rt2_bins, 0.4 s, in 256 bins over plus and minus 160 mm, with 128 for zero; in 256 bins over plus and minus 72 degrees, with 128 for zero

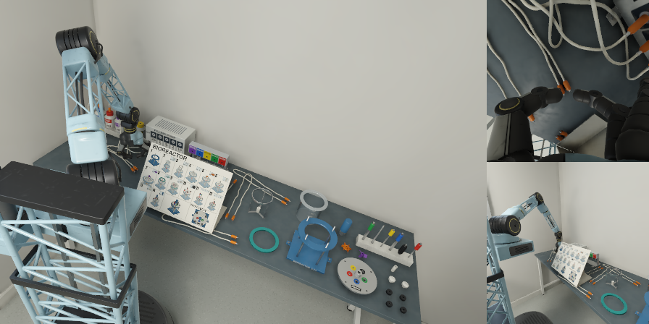R 680 157 867, 3 -6 -100, 46 -88 7, 17, tips 0 -21 157, 30 125 157, 0 19 160, -30 124 157. Base. Camera -588 -432 2015, 78 1 -62, 15 -97 17

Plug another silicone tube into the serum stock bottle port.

0 130 128 95 129 128 133 229 128 128 128 128 128 128 128 128 128 128 128 128 128 128 128
